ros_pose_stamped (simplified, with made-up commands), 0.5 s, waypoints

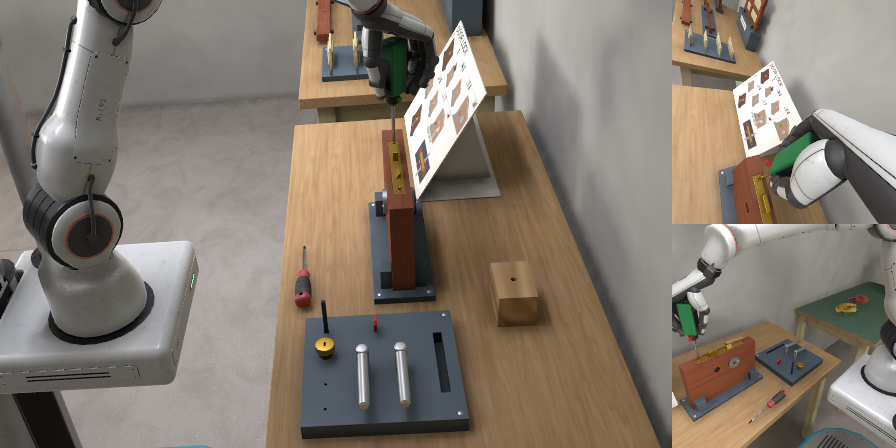R 566 453 339, -4 -4 -100, 71 70 -5, 35, tips 22 40 176, 29 97 178, 5 97 178, -17 89 173, -39 92 155. Base. Camera 504 -978 1021, -4 82 -57, 100 0 -8
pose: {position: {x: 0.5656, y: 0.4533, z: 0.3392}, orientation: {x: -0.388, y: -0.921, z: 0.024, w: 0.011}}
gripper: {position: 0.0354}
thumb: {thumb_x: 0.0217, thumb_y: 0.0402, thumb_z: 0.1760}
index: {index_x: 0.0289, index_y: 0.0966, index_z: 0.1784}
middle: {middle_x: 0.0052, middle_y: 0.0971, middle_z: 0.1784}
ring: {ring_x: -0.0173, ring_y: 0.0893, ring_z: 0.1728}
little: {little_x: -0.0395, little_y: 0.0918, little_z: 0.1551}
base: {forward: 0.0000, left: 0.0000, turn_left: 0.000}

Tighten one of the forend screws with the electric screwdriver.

pose: {position: {x: 0.5646, y: 0.4526, z: 0.3326}, orientation: {x: -0.389, y: -0.921, z: 0.025, w: 0.011}}
gripper: {position: 0.0209}
thumb: {thumb_x: 0.0256, thumb_y: 0.0807, thumb_z: 0.1609}
index: {index_x: 0.0286, index_y: 0.0689, index_z: 0.1699}
middle: {middle_x: 0.0060, middle_y: 0.0805, middle_z: 0.1725}
ring: {ring_x: -0.0173, ring_y: 0.0907, ring_z: 0.1727}
little: {little_x: -0.0393, little_y: 0.0931, little_z: 0.1551}
base: {forward: -0.0001, left: -0.0005, turn_left: 0.000}
